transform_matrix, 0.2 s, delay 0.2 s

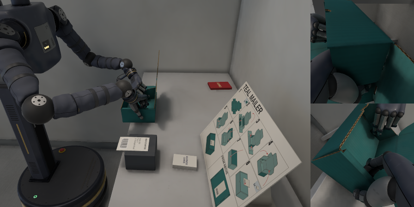R 552 -123 789, 34 -3 -94, 4 100 -2, 15, tips 15 35 125, 22 65 123, 6 66 123, -10 44 54, -22 42 51. L 561 89 775, 74 -8 -67, 10 99 0, 0, tips 19 -42 122, 22 -54 126, 5 -50 123, -10 -43 56, -22 -41 51. Base. Camera 662 -1011 1380, -4 86 -51, 100 4 -1
right matrix: -0.939 0.036 0.341 0.552 0.028 0.999 -0.030 -0.123 -0.342 -0.019 -0.940 0.789; gripper: 0.015; thumb: 0.015 0.035 0.125; index: 0.022 0.065 0.123; middle: 0.006 0.066 0.123; ring: -0.010 0.044 0.054; little: -0.022 0.042 0.051
left matrix: -0.664 0.102 0.741 0.561 0.067 0.995 -0.076 0.089 -0.745 -0.001 -0.667 0.775; gripper: 0.000; thumb: 0.019 -0.042 0.122; index: 0.022 -0.054 0.126; middle: 0.005 -0.050 0.123; ring: -0.010 -0.043 0.056; little: -0.022 -0.041 0.051
base: 0.000 0.000 0.000

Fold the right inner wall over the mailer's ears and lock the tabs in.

right matrix: -0.949 0.038 0.313 0.550 0.028 0.999 -0.038 -0.126 -0.315 -0.027 -0.949 0.771; gripper: 0.000; thumb: 0.016 0.039 0.123; index: 0.022 0.059 0.123; middle: 0.006 0.063 0.123; ring: -0.010 0.045 0.057
left matrix: -0.665 0.104 0.739 0.562 0.066 0.995 -0.080 0.088 -0.744 -0.005 -0.668 0.774; thumb: 0.021 -0.072 0.105; index: 0.019 -0.033 0.116; middle: 0.005 -0.038 0.116; little: -0.021 -0.041 0.051
